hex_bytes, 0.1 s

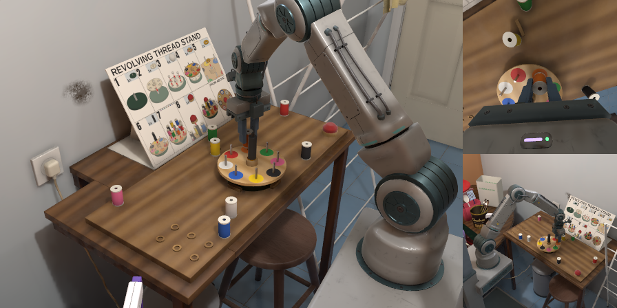R 47 700 1171, 1 100 0, 81 -1 58, 26. Camera 1580, 0 54 84, 100 0 0

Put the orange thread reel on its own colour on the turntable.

801800819800800800FFF
